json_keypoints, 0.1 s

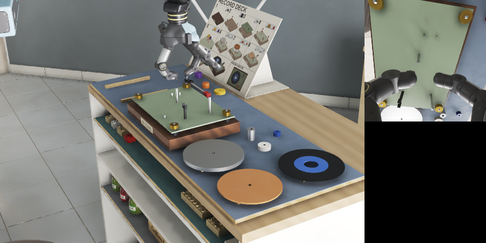R 642 -3 157, 2 0 -100, 94 33 2, 25, tips 0 -25 158, 30 123 159, 0 23 160, -30 122 159. Base. Camera 291 -1661 795, 19 89 -42, 97 -22 -4
{"arm": {"points": [640.0, -3.4, 277.0, 620.9, -10.8, 156.7, 663.0, 3.9, 157.3], "thumb": [0.0, -25.0, 158.0], "index": [30.3, 122.8, 158.7], "middle": [0.0, 22.9, 160.2], "ring": [-30.3, 122.0, 159.5]}, "base": [0.0, 0.0, 0.000]}

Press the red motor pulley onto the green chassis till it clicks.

{"arm": {"points": [660.3, 53.6, 276.8, 645.7, 40.1, 156.3, 679.1, 71.5, 157.4], "thumb": [0.0, -25.3, 158.3], "index": [30.3, 124.5, 157.1], "middle": [0.0, 23.3, 160.4], "ring": [-30.3, 126.0, 155.5]}}
